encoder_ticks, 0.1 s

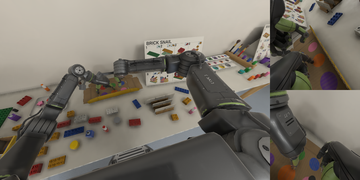R joints 87 22 -96 97 49 -72 80, 542 -21 59, 1 1 -100, 100 7 1, 29, tips 17 17 107, 16 77 108, 6 44 74, -10 40 66, -22 39 60. L joints 52 21 -42 75 75 -83 -53, 531 71 12, 2 -1 -100, -5 100 -1, 70, tips 13 12 122, 16 -103 124, 6 -43 75, -10 -40 67, -21 -39 60. Torso joints 333. Base. Head -15 51. Camera 95 -20 515, 60 -16 -78, -26 -97 0
3036,2299,950,3148,2605,1224,2954,29,17,17,107,16,77,108,6,44,74,-10,40,66,-22,39,60,2641,2282,1575,2904,2904,1104,1449,70,13,12,122,16,-103,124,6,-43,75,-10,-40,67,-21,-39,60,333,0,0,2048,1876,2631

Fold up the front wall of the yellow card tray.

3043,2273,964,3087,2645,1231,2910,29,16,17,107,16,77,108,6,44,74,-10,40,66,-21,38,59,2597,2322,1572,2983,2901,1095,1480,54,18,7,123,18,-91,128,7,-43,75,-10,-40,66,-21,-39,60,332,0,0,2048,1876,2631
